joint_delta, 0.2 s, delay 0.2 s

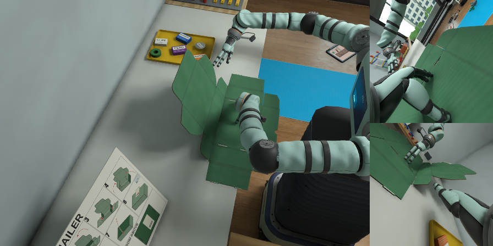R joints 50 60 -35 66 140 -72 -64, 601 -315 844, 24 21 -95, 25 93 27, 24, tips 47 87 63, 22 118 85, 4 129 86. L joints 89 36 -90 96 84 -37 3, 477 -60 814, 19 -1 -98, -3 100 -2, 81, tips 14 7 103, 25 -87 105, 4 -90 106. Torso joints 201. Base. Camera 485 774 1812, 15 -58 -80, -96 -27 1

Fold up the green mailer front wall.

R501500500500500500500499t500500500i500502497m500500500 L498498496494515500488498t506499500i498505501m500500500 B500500500
